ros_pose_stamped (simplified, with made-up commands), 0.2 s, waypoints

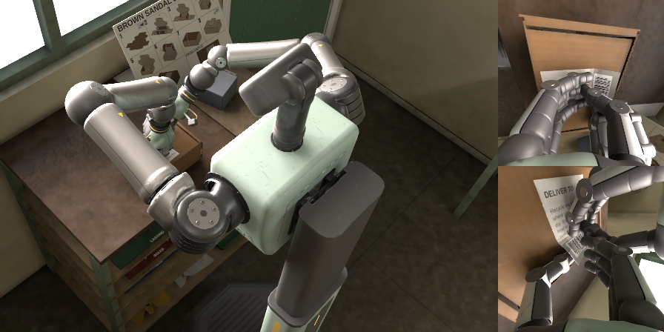R 542 -37 948, 10 78 -61, 7 61 79, 11, tips 0 -17 144, 23 9 145, 0 12 146, -23 12 146. L 498 -5 936, 18 0 -98, 98 0 18, 0, tips 0 6 143, 23 8 141, 0 -5 143, -23 8 141. Base. Camera -338 644 2348, 35 -47 -81, -73 -68 8
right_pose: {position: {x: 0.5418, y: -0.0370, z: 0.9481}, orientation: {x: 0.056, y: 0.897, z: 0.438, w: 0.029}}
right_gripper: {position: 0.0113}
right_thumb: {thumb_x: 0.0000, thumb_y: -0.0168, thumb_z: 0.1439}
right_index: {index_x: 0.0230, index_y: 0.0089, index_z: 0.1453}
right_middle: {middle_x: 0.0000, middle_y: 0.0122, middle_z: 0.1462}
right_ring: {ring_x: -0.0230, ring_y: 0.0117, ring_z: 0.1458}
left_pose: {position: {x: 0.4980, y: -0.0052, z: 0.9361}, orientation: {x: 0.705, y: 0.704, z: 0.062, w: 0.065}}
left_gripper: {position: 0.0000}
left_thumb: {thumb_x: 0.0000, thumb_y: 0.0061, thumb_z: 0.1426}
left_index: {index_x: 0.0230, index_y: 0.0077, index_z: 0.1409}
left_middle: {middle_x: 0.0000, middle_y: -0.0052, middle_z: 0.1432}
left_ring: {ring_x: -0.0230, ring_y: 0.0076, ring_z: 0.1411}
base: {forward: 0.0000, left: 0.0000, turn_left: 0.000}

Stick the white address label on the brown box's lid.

right_pose: {position: {x: 0.5559, y: -0.0369, z: 0.9482}, orientation: {x: 0.058, y: 0.897, z: 0.438, w: 0.030}}
right_gripper: {position: 0.0000}
right_thumb: {thumb_x: 0.0000, thumb_y: -0.0088, thumb_z: 0.1409}
right_index: {index_x: 0.0230, index_y: 0.0065, index_z: 0.1443}
right_middle: {middle_x: 0.0000, middle_y: 0.0092, middle_z: 0.1442}
right_ring: {ring_x: -0.0230, ring_y: 0.0079, ring_z: 0.1440}
left_pose: {position: {x: 0.4990, y: -0.0031, z: 0.9245}, orientation: {x: 0.705, y: 0.703, z: 0.062, w: 0.062}}
left_thumb: {thumb_x: 0.0000, thumb_y: -0.0126, thumb_z: 0.1314}
left_index: {index_x: 0.0230, index_y: 0.0079, index_z: 0.1410}
left_middle: {middle_x: 0.0000, middle_y: 0.0071, middle_z: 0.1406}
left_ring: {ring_x: -0.0230, ring_y: 0.0076, ring_z: 0.1412}
base: {forward: -0.0001, left: 0.0000, turn_left: 0.000}
